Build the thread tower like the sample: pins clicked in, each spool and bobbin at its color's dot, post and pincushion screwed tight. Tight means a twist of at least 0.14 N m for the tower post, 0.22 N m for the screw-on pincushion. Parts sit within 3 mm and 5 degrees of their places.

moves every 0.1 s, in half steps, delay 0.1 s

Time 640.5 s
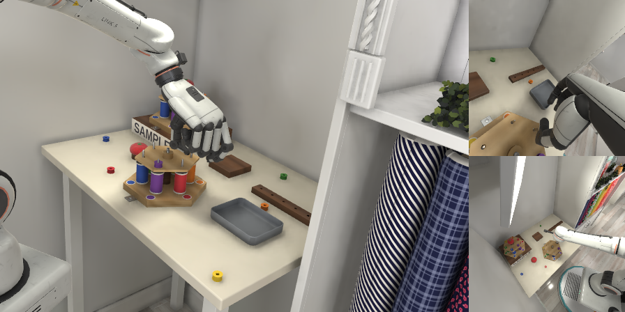C524 R499623502499600503589502454024t524535655i524598656m509562606r486557593l470555584e413522432

R594546501497514497500
R592546500497514497500
R590544502499514497500
R582542501499512497500
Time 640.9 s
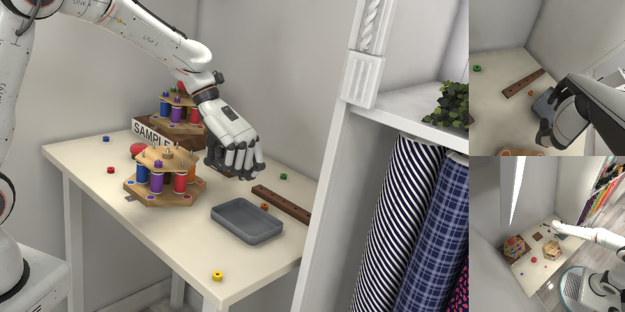C524 R517631502499600501584501446024t524535655i524598656m509562606r486557594l470556585e424526443

R570538499499510497500
R557532500499508496500
R544526500501504496500
R532522500
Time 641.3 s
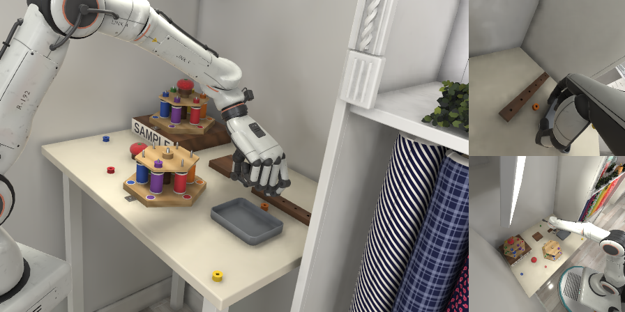C524 R534641502499600500580500440024t524535655i524598656m509562606r486557594l470556585e437535452

R517518499
R507512498
hold
hold
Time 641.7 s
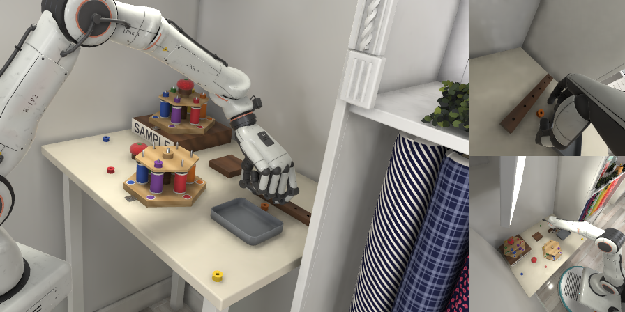C524 R538644503499600500580500440024t524535655i524598656m509562606r486557594l470556585e440536453

hold
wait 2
R497496497
hold
R498496499
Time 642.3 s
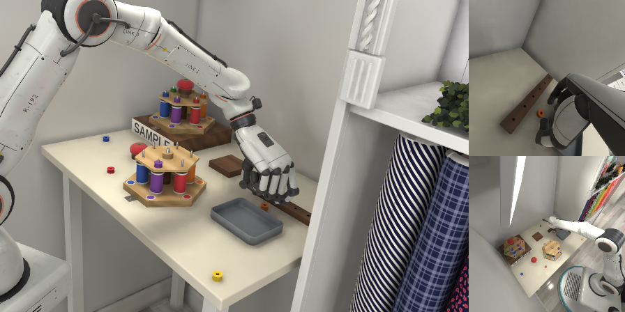C524 R538644502500600500580500440024t524535655i524598656m509562606r486557594l470556585e439536453

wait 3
R499498497
hold
hold
R501512498t501506500i501495500
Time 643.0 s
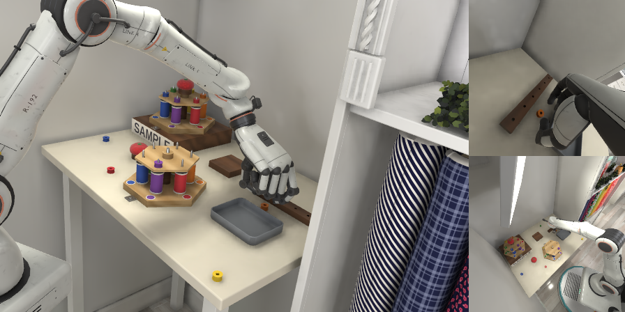C524 R538644502500600500580500440024t524535655i524598656m509562606r486557594l470556585e439536453

R503524499
R501528498i500495500
R498522499i500495500
R498516499t500501500i500495500
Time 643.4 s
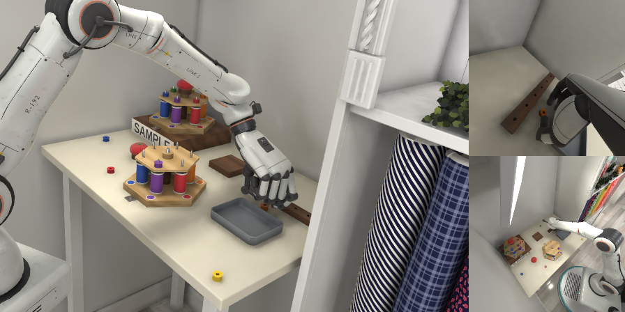C524 R538648502500600500580500440016t525540655i525593656m509562606r486557594l470556585e441537454

R500510500t500502500i501495500
Rt500503500i501495500
R499500497t500503500i501495500
Rt500504500i500495500
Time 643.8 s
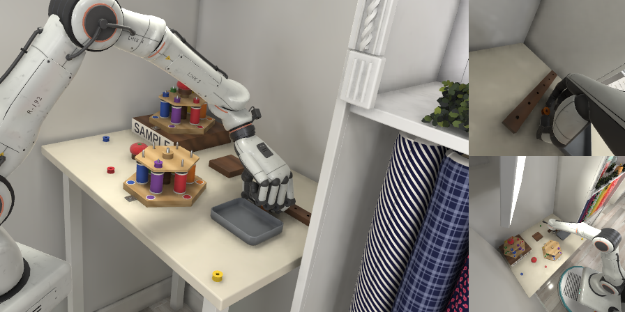C524 R538651503500600500580500440011t525543655i525587657m509562606r486557594l470556585e442538455

Rt500504500i500495500
Rt500504500i501495500
Rt500501499i500498499m500500499
R498498499t501504497i501495496m500500496r500501497l501500497
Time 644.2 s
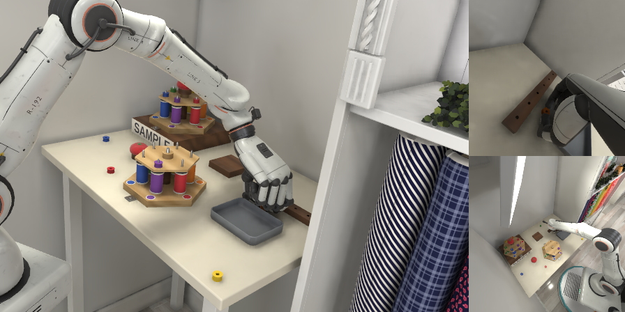C524 R538651502500600500580500440005t524546655i526582658m509562605r486557594l470556585e442538455

Rt501508496i501493495m500499495r500500496l501501496
R496496499i501493496m500500495r500500496
R489484501t500509497i501492497m500500495r500500496l501501496
R479468506500496500500m500500496r500500496
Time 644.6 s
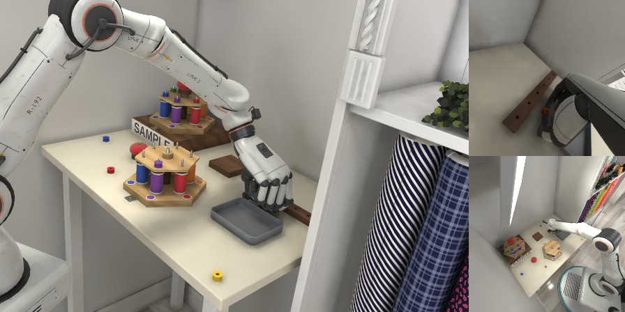C524 R538651502500600500580500440004t525546654i526581656m509562600r486557589l470557581e441537455

R460454512500490500500t501509497m500500496r500501496l500501497
R441448519500486500500m500500496r500501496l500501497
R425440524500484500500m500500496r500501496l500501497
R417436528500482500500m500500496r500501496l500501497
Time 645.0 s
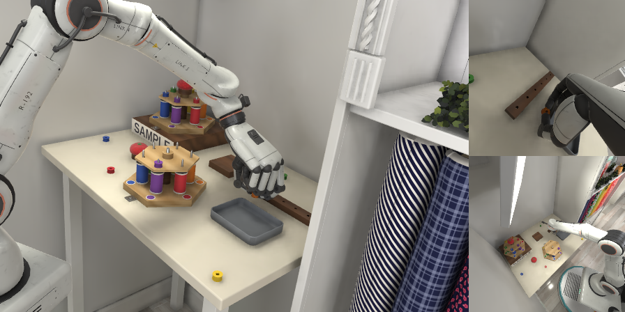C524 R530643505500600500583500445004t524547654i526582657m509562595r486558585l470558577e434533451

R415438527499482502500
R414438527499482502500m500501497r499502498l500501498
R418440526499482502500
R420442527499482502500
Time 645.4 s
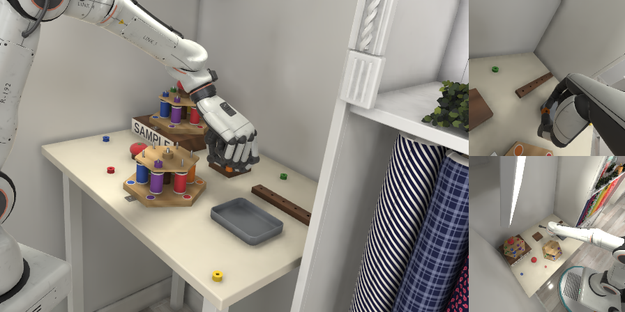C524 R510627512501600500591499458004t525547654i526582657m509563590r486560581l469559573e418525441

R424450526499484504500m500501500r500502499
R432460522499486504500
R444476518501490503500
R453490514
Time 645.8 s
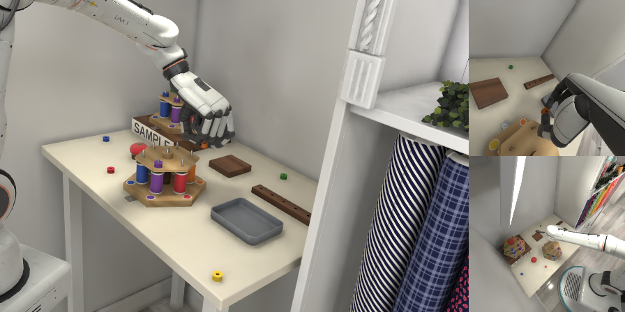C524 R496618517501600500595499468005t525547654i526582657m509564589r486561580l469559573e413523436

R472506508
R488514505
hold
R500504500499498502500
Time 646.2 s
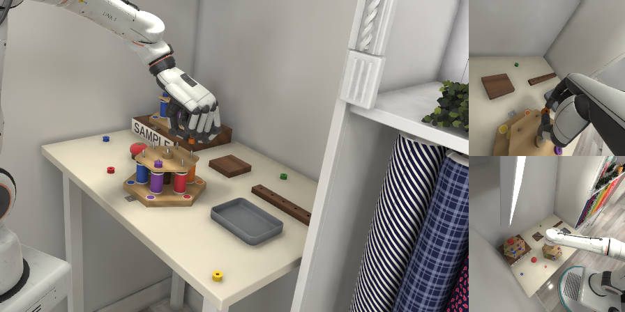C524 R489618519501600500595499470005t525547654i526582657m509564589r486561580l469559573e411522435

R501500498
hold
hold
hold
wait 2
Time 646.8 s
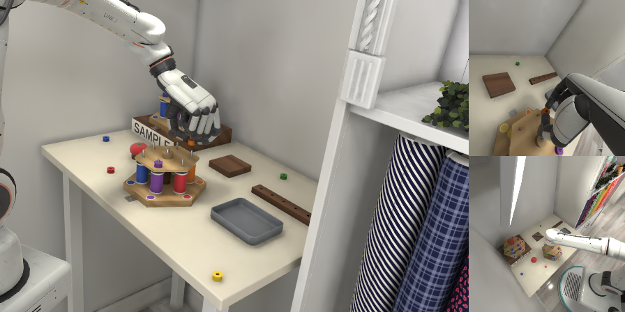C524 R489619519500600500596500470005t525547654i526582657m509564589r486561580l469559573e411522436

R501500498
hold
R501498498
R501498498
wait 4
R500510500499500497500
R502522501497500497500
R500526500
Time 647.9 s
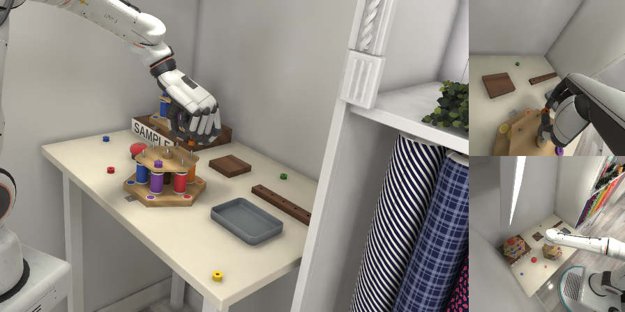C524 R489620519501600500595499470005t525547654i526582657m509564589r486562580l469559573e411522436

R501520498
R499518497
R498520499
R498520499
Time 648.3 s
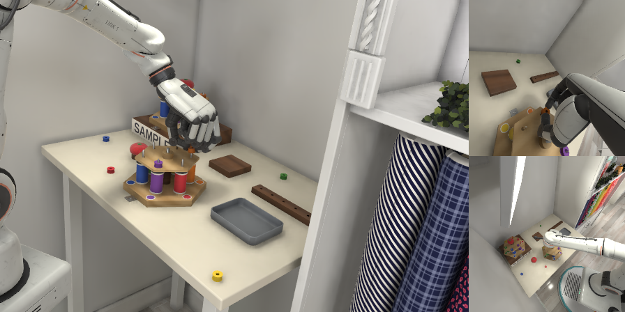C524 R489625519501600498595498470005t525547654i526582657m509564589r486562580l469559573e412523438

R501516498
hold
R499500497
hold
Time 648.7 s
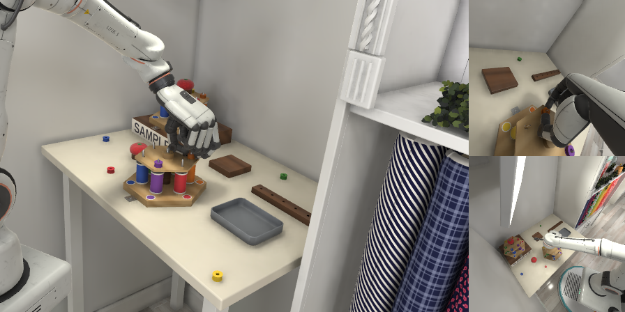C524 R489629520501600498595498470005t525547654i526582657m509564589r486562580l469559573e413523439

hold
hold
Rt501506498i501493497
Rt500502499i500498499
R501496498t500499500i500501500
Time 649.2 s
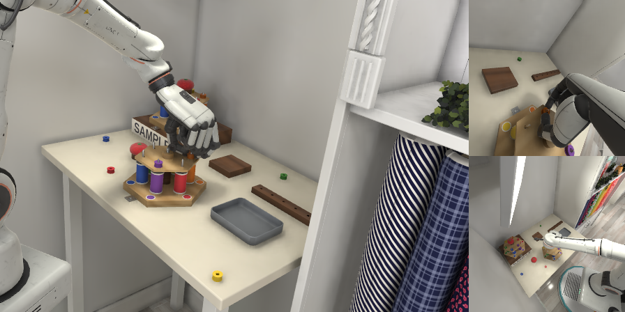C524 R489629519501600498595498470005t525546654i526582657m509564589r486562580l469559573e413523439

Rt500499500i500501500
Rt500498500i500502500
Rt500498500i500502500
Rt500495500i499507499m500499502r500499502l500499502
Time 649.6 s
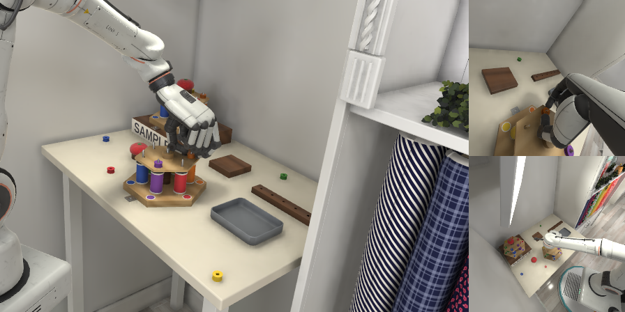C524 R489628519501600498595498470008t524544655i525584657m509564589r486562580l469559573e413523439

Rt500497500m500499508r500500505l500500504
R498492499t500498500i499505500m500497510r500499506l500499505
R500476500t499494500i499507500m499499510r500499504l502496506
R511464504i499507500m499500507r500496506l502496505
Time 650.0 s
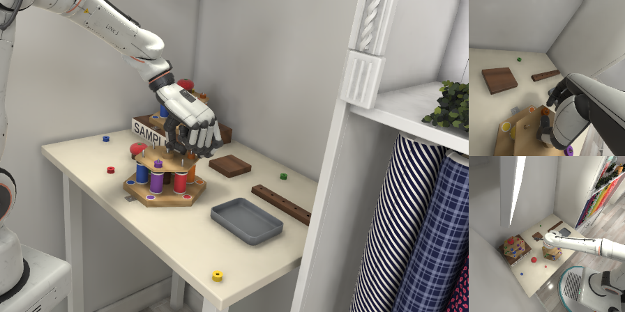C524 R489627520501600498595498470014t524541654i524591656m509561599r486560585l469558577e413523439

R534464513m500501505r500497505l501498504
R558482523r500498505l500501504
R578508532500496500500r500500503l500500502
R589526537502492501500r500500503l500500502
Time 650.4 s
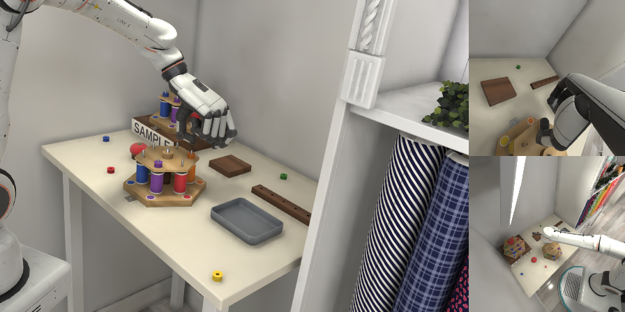C524 R498622523501600498596499471023t523535654i524597656m509562605r486557592l470556583e415524442

R591532538502492501500
R591530538503492499500
R591530538503490497500
R591528538503490497500
